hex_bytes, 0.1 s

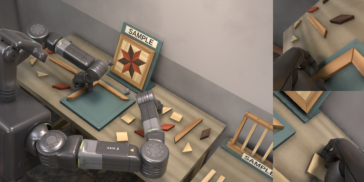R 160 1068 1013, -3 100 1, 49 1 87, 33, tips 15 14 109, 15 80 110, 6 44 74, -10 40 66, -21 39 59. L -146 1050 1142, 2 100 2, 76 0 -65, 10, tips 18 -29 107, 18 -63 108, 6 -45 63, -10 -43 56, -22 -42 51. Base. Camera 1074, 7 67 74, 99 -10 0

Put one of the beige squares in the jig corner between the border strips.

800800800800800800A708008008008008008008008008008008008008008008007FA80980B800800800FFF800800800800800800800800800800800800800800800800800800
